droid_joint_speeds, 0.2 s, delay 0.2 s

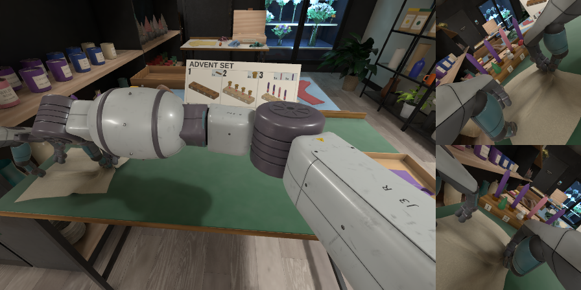R joints 120 -10 -89 82 47 -86 83, 700 388 29, 2 0 -100, 99 16 2, 0, tips 22 50 152, 30 68 154, 7 64 152. L joints 116 91 -85 105 86 -48 5, 674 570 29, 0 -1 -100, -98 19 0, 42, tips 22 -28 153, 30 -89 155, 6 -92 154. Torso joints 283. Base. Head 4 37. Camera 264 6 447, 80 6 -60, 7 -100 0

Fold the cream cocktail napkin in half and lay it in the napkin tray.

[0.01, 0.00, 0.02, 0.02, 0.01, -0.03, 0.00, 1.00, 0.000, 0.000, 0.000, 0.000, 0.000, 0.000, 0.000, 0.000, 0.000, 0.00, -0.02, 0.01, 0.00, -0.01, -0.01, 0.02, 0.70, 0.001, -0.021, 0.000, 0.000, 0.012, -0.001, 0.000, 0.020, -0.002, 0.000, 0.000, 0.000, 0.00, 0.00, 0.00]
